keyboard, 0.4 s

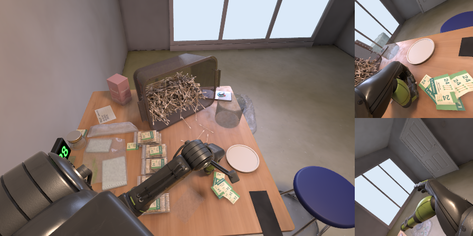R 447 225 184, -26 8 96, 96 -13 27, 96, tips 15 -12 123, 21 106 124, 4 106 125, -13 107 122, -28 104 102. L 126 607 353, 0 100 1, -62 1 -79, 0, tips 18 -38 106, 19 -52 108, 6 -44 65, -10 -41 58, -22 -41 53. Camera 603, 0 70 71, 100 0 0

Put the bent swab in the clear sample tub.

L> d6 r28 w17 i2 l2 middle 0 -1 -1 ring -1 -1 -1 little 0 -1 -1
